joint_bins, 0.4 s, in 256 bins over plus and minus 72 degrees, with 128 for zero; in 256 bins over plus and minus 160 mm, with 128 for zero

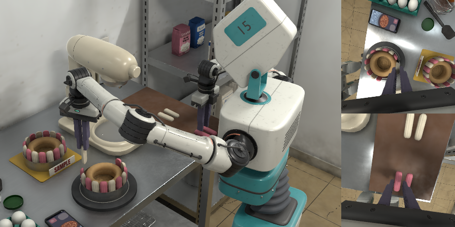R joints 84 52 -75 132 -86 100 -91, 325 -185 54, 0 0 -100, -15 -99 0, 28. L joints 123 36 -120 67 -63 92 126, 553 303 175, 0 0 -100, 98 20 0, 12. Torso joints 351. Camera -344 1414 1204, 38 -75 -54, -88 -47 3

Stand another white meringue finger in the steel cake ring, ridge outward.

124 128 125 129 122 125 128 57 122 131 126 136 124 119 131 22 128
